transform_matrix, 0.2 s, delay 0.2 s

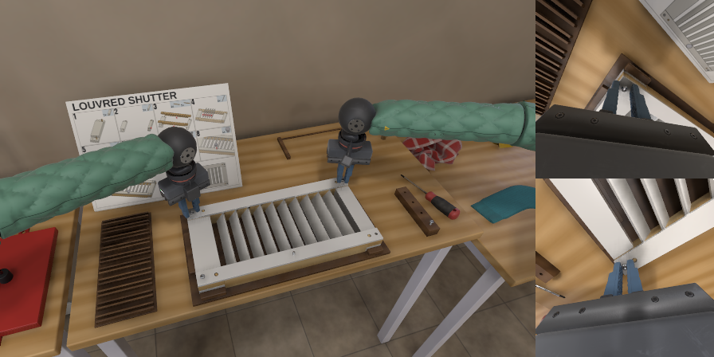R 740 -217 61, 0 0 -100, 36 93 0, 10. L 745 215 61, 0 0 -100, 39 -92 0, 20. Base. Camera 139 193 736, 68 -21 -70, -29 -96 1
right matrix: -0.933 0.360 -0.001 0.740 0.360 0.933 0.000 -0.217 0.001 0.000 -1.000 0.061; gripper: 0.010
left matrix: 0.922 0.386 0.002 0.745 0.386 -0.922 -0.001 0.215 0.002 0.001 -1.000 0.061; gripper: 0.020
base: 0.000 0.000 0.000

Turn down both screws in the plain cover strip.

right matrix: -0.300 0.954 -0.001 0.740 0.954 0.300 0.001 -0.217 0.001 -0.001 -1.000 0.060; gripper: 0.000
left matrix: 0.286 0.958 -0.001 0.743 0.958 -0.286 0.002 0.214 0.001 -0.002 -1.000 0.060
